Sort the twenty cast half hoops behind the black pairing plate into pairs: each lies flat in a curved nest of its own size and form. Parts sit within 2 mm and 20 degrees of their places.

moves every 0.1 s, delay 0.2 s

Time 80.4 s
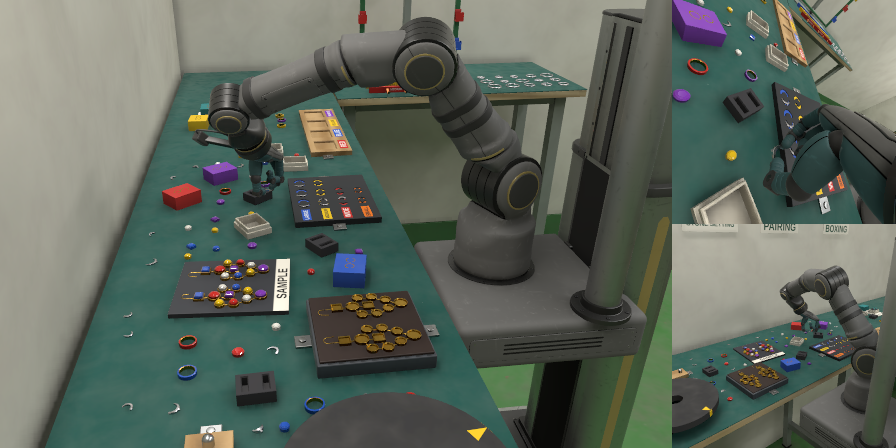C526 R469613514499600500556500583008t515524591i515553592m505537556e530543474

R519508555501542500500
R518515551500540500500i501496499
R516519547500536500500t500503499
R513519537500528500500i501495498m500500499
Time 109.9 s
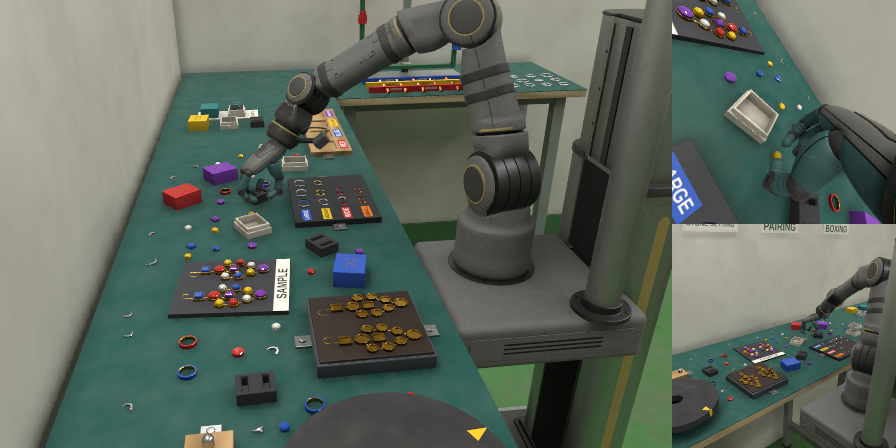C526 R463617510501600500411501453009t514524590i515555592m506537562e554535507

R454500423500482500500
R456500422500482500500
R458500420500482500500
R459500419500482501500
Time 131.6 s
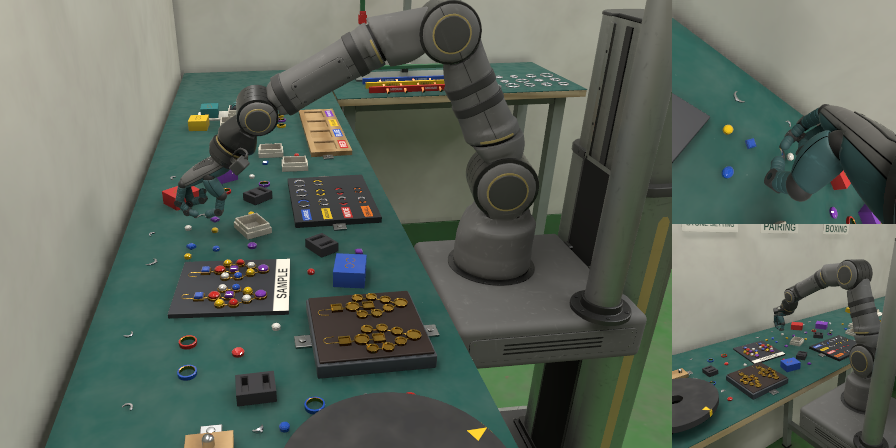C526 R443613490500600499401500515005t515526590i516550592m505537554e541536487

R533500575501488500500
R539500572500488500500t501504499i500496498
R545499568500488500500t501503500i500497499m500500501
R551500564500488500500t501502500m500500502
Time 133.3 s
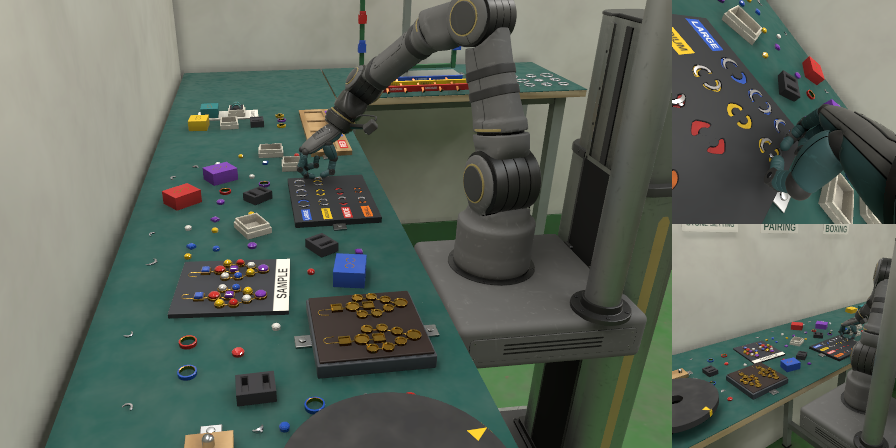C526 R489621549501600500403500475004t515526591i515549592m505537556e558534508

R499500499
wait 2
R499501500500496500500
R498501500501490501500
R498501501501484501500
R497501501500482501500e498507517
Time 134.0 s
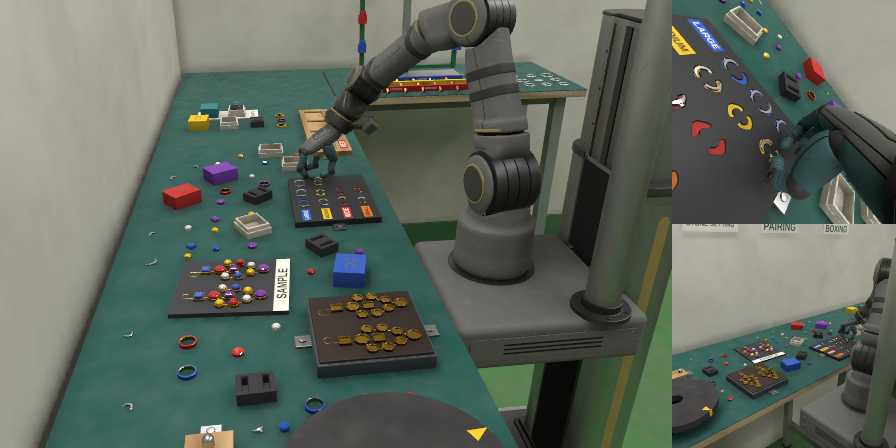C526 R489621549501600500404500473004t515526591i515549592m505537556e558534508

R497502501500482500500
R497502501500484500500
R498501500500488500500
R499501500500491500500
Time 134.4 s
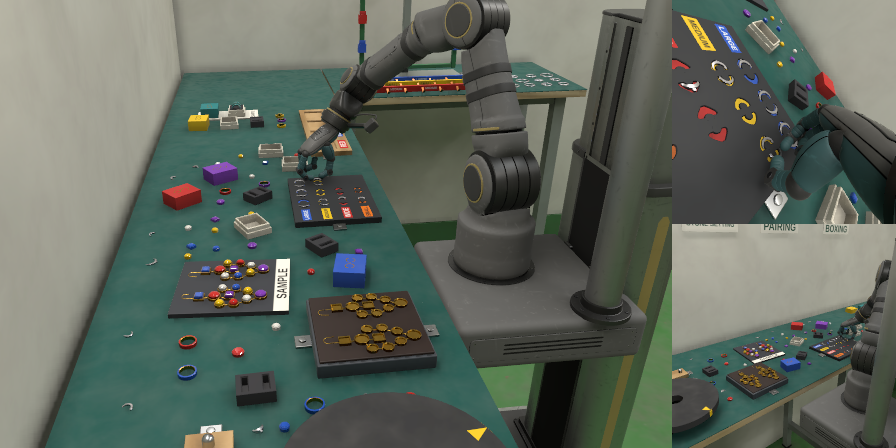C526 R488622550500600500411500455004t515526591i515549592m505537556e557536513

R499502500
R499502500500497500500
hold
hold
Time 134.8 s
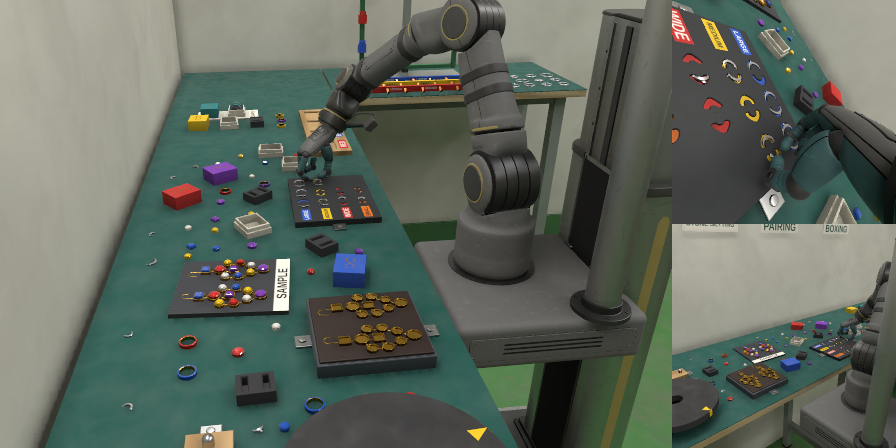C526 R488622550500600500415500447004t515526591i515549592m505537556e556538516

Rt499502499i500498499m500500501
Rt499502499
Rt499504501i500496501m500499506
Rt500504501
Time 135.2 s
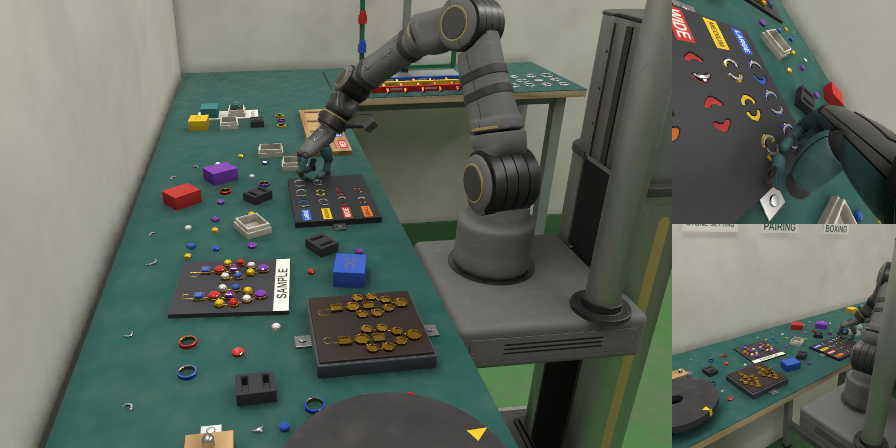C526 R488622550500600500416500446001t515529590i516547591m505537557e556538516

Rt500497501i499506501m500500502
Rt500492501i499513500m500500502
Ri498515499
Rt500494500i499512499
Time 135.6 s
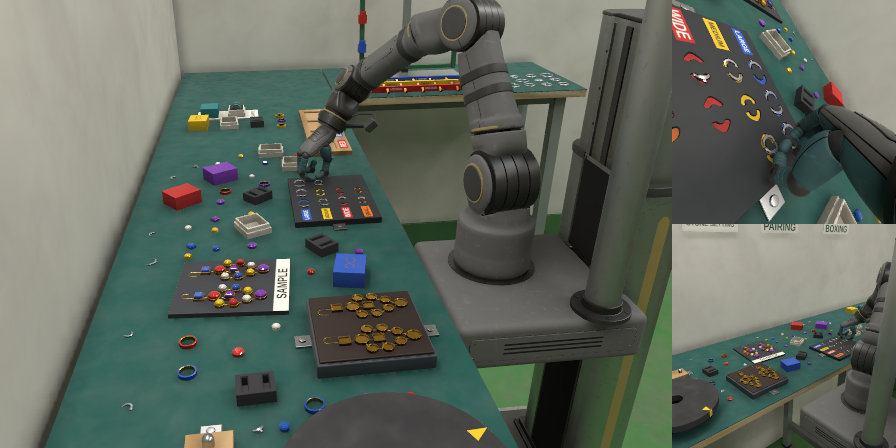C526 R488622550500600500416500446000t515530591i515547592m505536561e556538516

Rt500496500i499505500
Ri500499500
Rt500498500i500496501
Rt500500499i500500501
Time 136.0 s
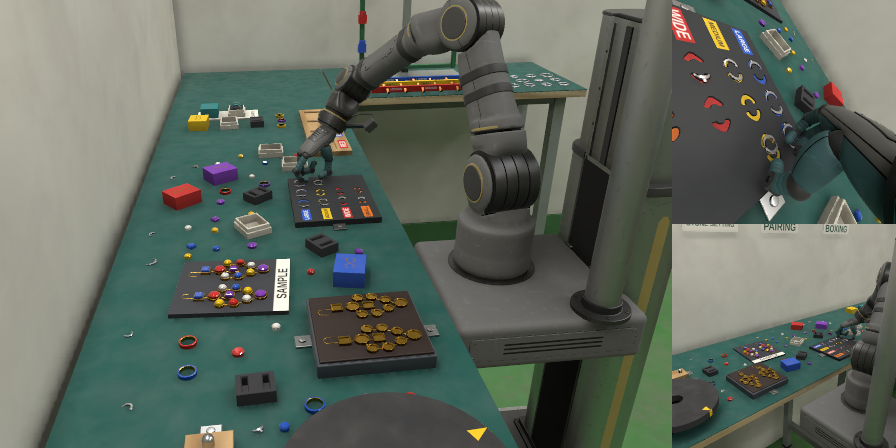C526 R488622550500600500416500446012t515523591i514560591m505536562e556538516

Rt500504499i500499500m500501499
Rt500505499i500498499m500500497
hold
Rm500500497
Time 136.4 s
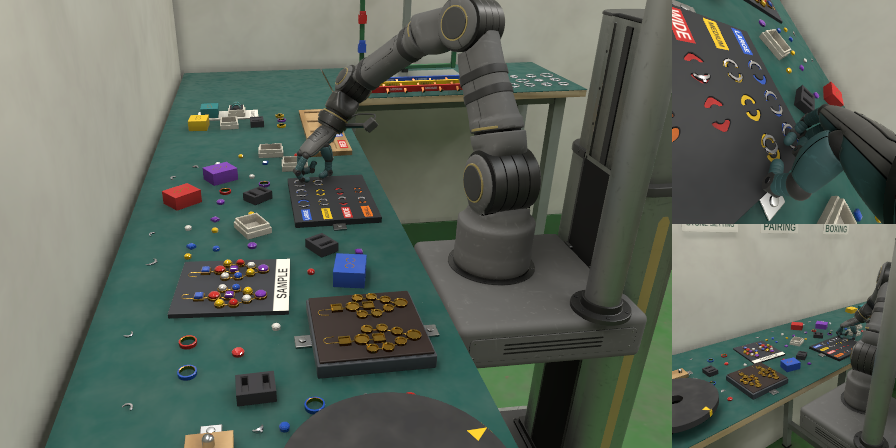C526 R488622550499600500416500446011t515524590i514558591m505536562e556538516

Rm500500497
R500498500500502500500t500496501i500500501m500500503
R500495499500506500500
R501491499500513500500
R502489500500521499500
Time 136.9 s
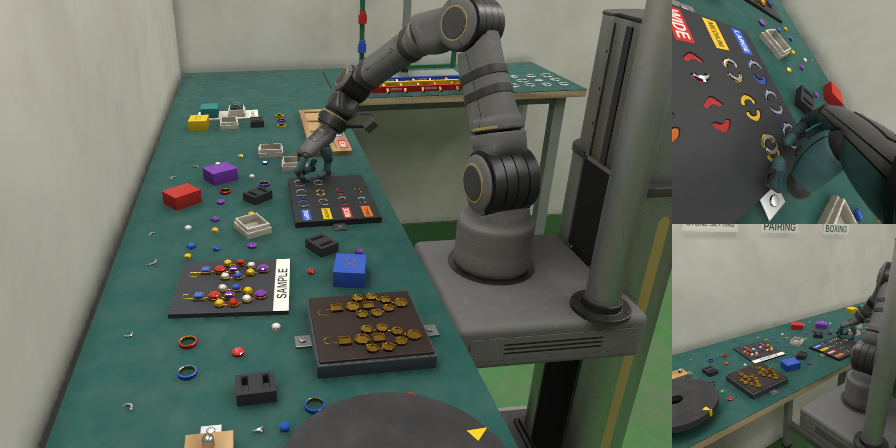C526 R488622550500600500415500447008t515525590i514556591m505536560e556538516

R502490500500524499500
R502494501500521499500
R501497500500515500500
hold
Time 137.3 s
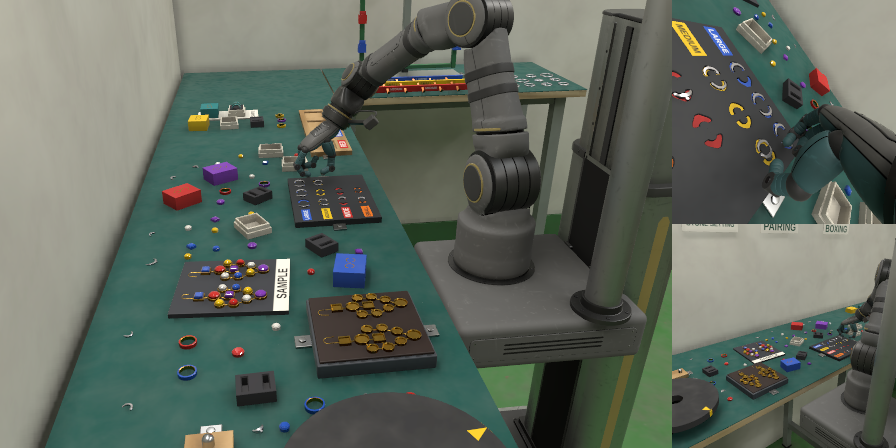C526 R489619550500600500406500466011t515523591i514556592m505536562e557535511

hold
hold
hold
R499501499
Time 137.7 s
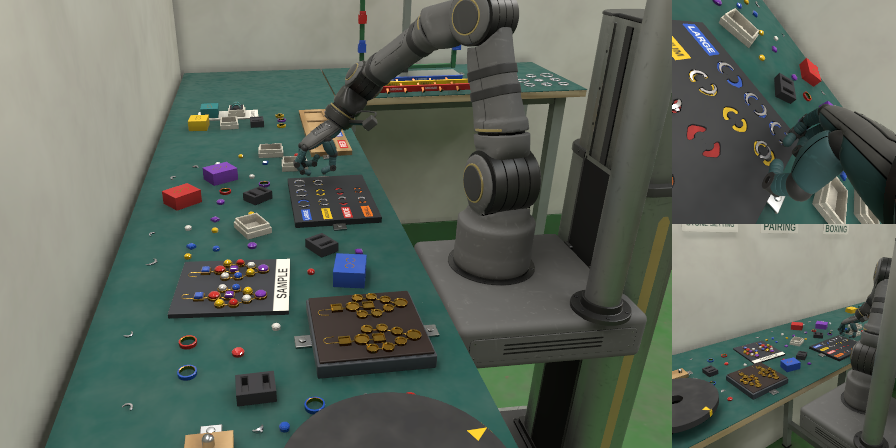C526 R489619550500600500403500476011t515523591i514556592m505536562e558534507

R500502497
R500503495
R501504494500501500500
R501504494
R501504495
R501505496
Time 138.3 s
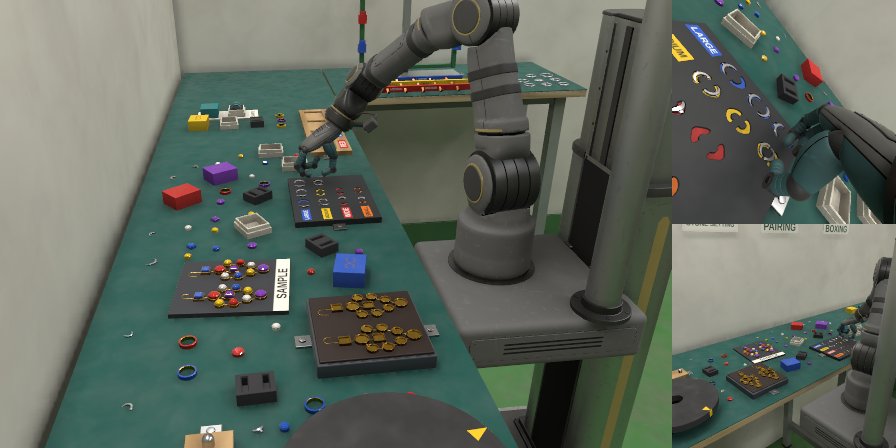C526 R489620548500600500403500476011t515523591i514556592m505536562e559534507

R500505498
R500506499
R499506500
R499506500
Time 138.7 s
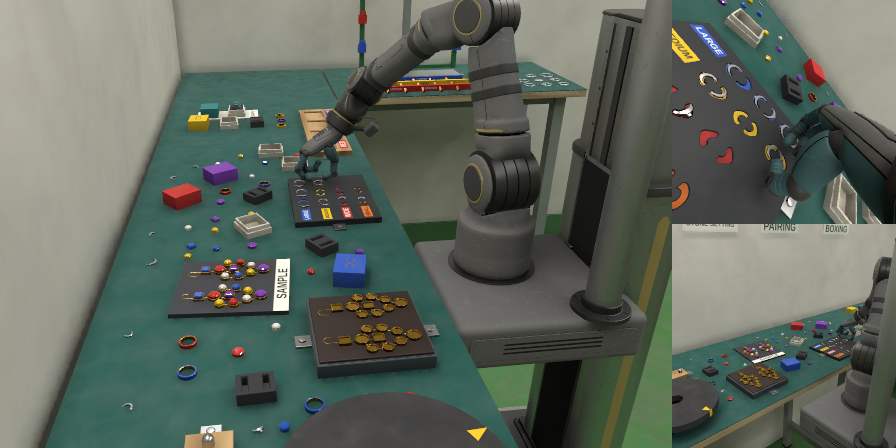C526 R490621547500600500403500477011t515523591i514556592m505536562e559534506

R499505500
R500500500
R500499500
hold
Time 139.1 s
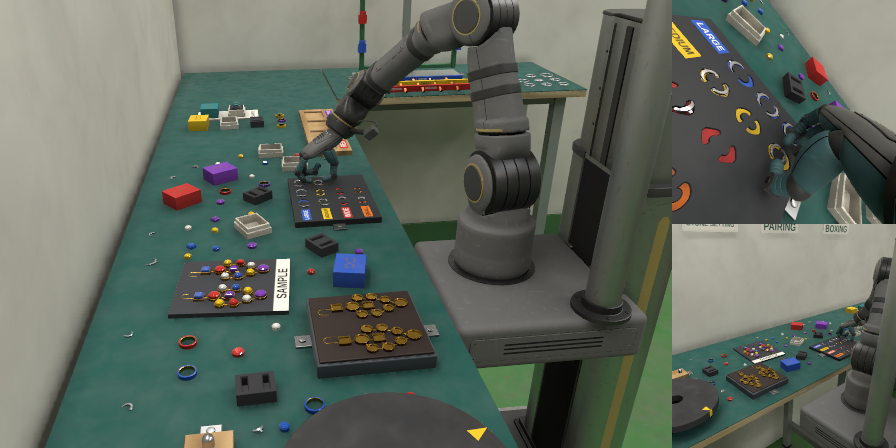C526 R490623547500600500403500477010t515523590i515556591m505536562e558534507

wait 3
Rt500503500i500497500
Rt500505500i500495500
hold
Ri501495500
Rt500502500i501495500
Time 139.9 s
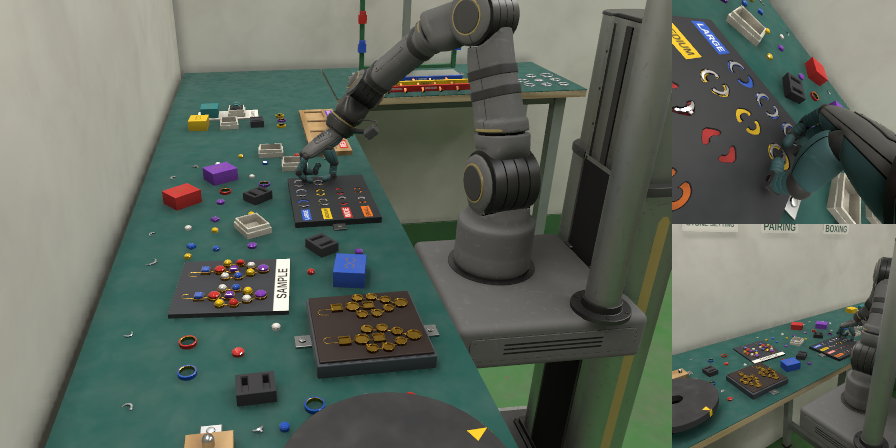C526 R490622547500600500403500477006t515526591i515553592m505536562e558534507

Rt500497500i500499500
Rt500500498i500498498m500500499
Rt500502498i500497498m500500497
Rt501504498i501496498
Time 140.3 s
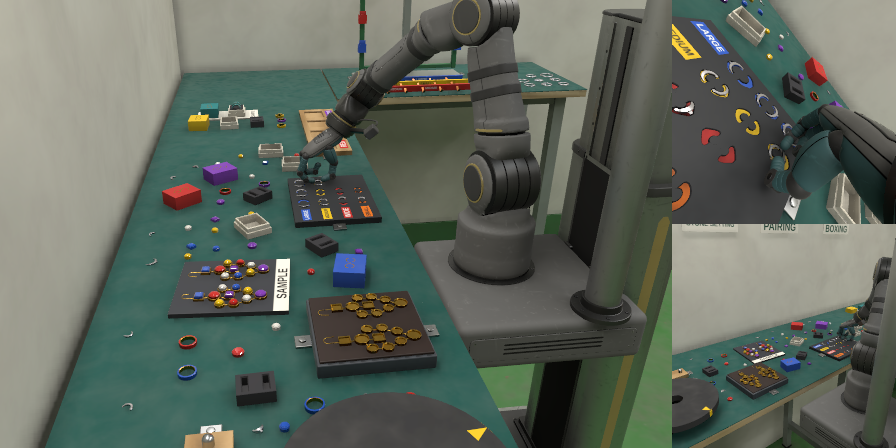C526 R490622547500600500403500477005t515526591i515550592m505536562e558534507

Rm500500497
Rm500500497
Rt500503499
Rm500500497
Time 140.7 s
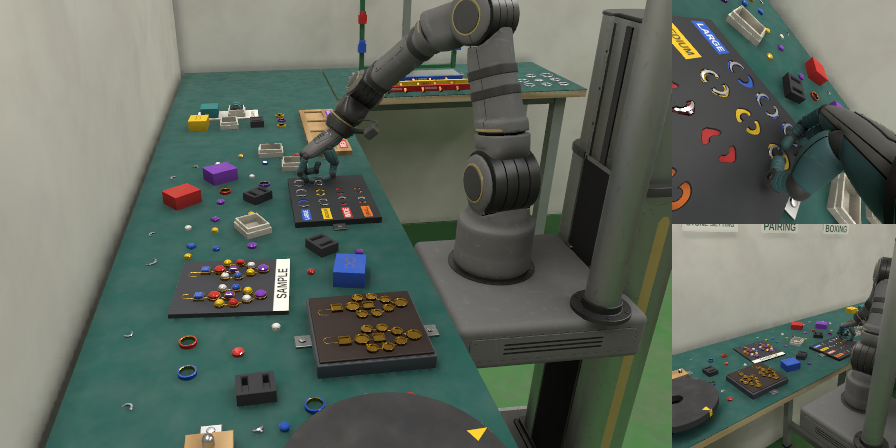C526 R490622547500600500403500477004t515526590i515550591m505536559e558534507

hold
hold
Rm500501498
R499498500
R499497502500498500500
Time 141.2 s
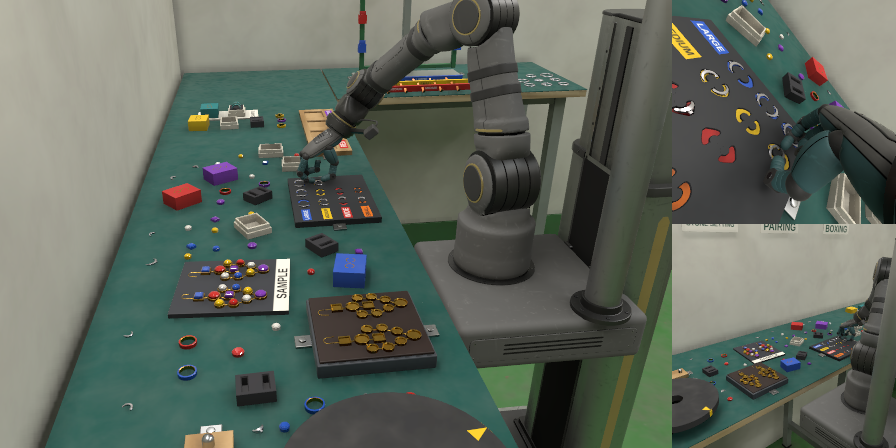C526 R490622547500600500403500477004t515526590i515550591m505536556e558534507

R499496504500495500500
R498497506500492500500
R498499507500490500500
R498500506500492500500
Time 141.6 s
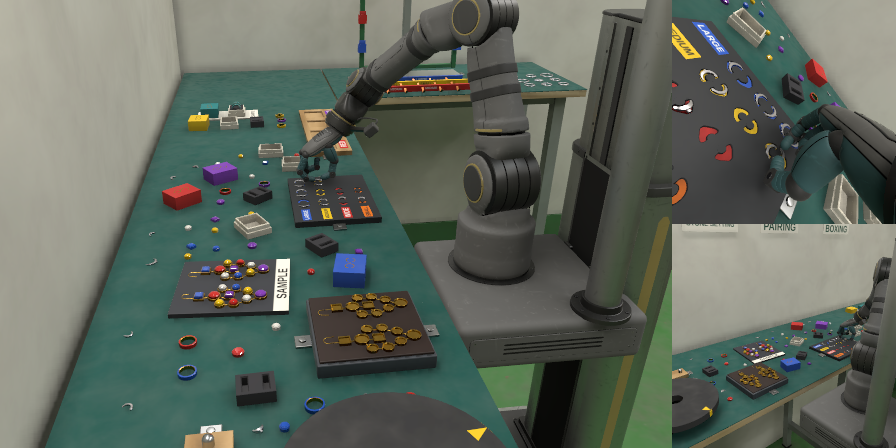C526 R490621548500600500404500474005t515526590i516550591m505537554e558534507

R499500504500495500500
hold
hold
hold
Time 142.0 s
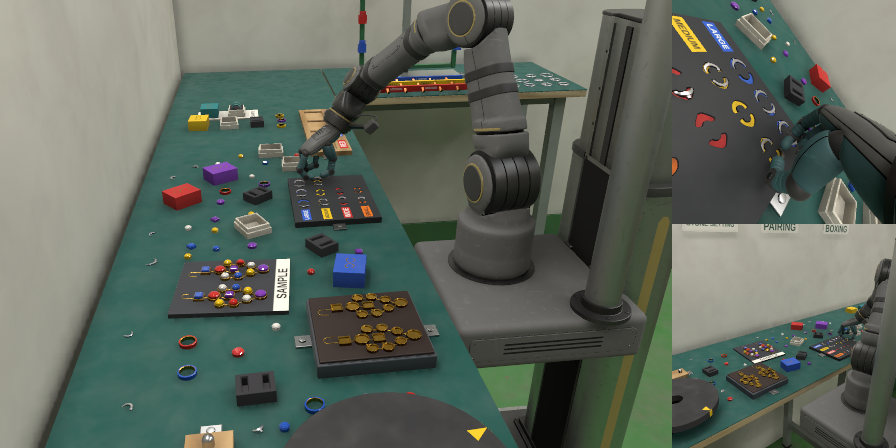C526 R489621549500600500406500466005t515526590i516550591m505537554e557535510

R499501500500499500500
R499502500500497500500
R499503500
hold
R499502500500499500500
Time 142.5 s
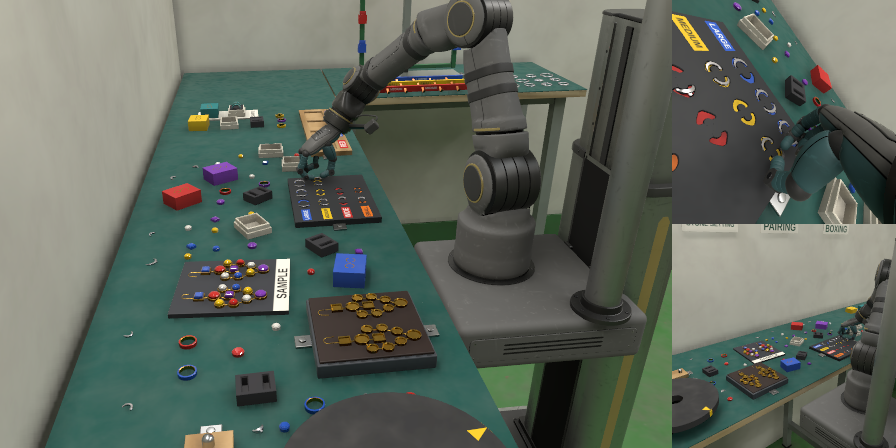C526 R489622549500600500407500464005t515526590i516550591m505537554e557536511

hold
hold
hold
hold
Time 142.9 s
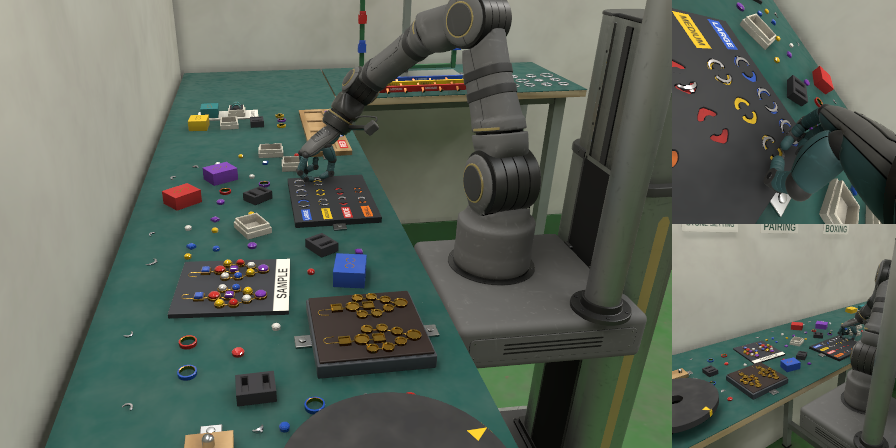C526 R489622550500600500407500463005t515526590i516550591m505537554e557536512

R500500499
hold
Rt499502499i500497499
Rt500501500i500499500
Rt500499500i500501500
Ri500502500
Rt500497500i500503500
